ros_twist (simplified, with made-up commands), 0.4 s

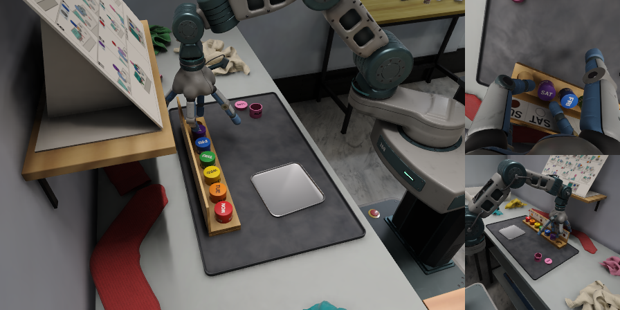R 630 -219 81, 0 0 -100, 40 92 0, 45, tips 0 -32 157, 107 0 151, 0 32 157, -106 0 151. Base. Camera 747 526 650, -20 -70 -69, -96 28 -1

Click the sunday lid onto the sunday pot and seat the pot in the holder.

twist: {linear: {x: -0.103, y: -0.189, z: 0.041}, angular: {x: -0.01, y: 0.01, z: -0.19}}
gripper: {position: 0.046}
thumb: {thumb_x: 0.000, thumb_y: 0.000, thumb_z: 0.000}
index: {index_x: 0.018, index_y: 0.000, index_z: -0.014}
middle: {middle_x: 0.000, middle_y: 0.005, middle_z: 0.003}
ring: {ring_x: -0.018, ring_y: 0.000, ring_z: -0.016}
cmd_vel: {linear: {x: 0.000, y: 0.000}, angular: {z: 0.000}}
